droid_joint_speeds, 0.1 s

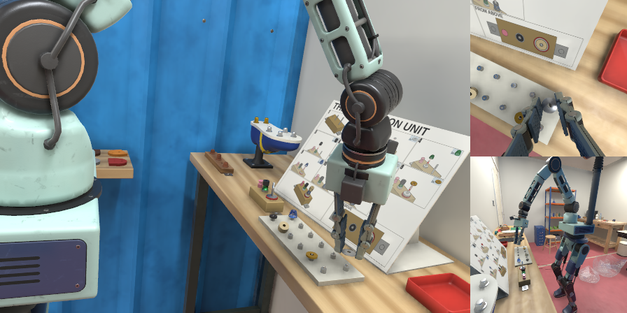R joints -21 37 -27 117 68 30 80, 530 53 63, 26 21 -94, 65 -76 1, 25. Torso joints 424. Base. Camera 84 -463 372, 36 90 -27, 93 -33 12

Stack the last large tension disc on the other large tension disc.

[-0.60, -0.30, -0.39, -0.10, -0.70, 0.24, 1.01, 1.00, -0.001, 0.000, 0.000, 0.00]
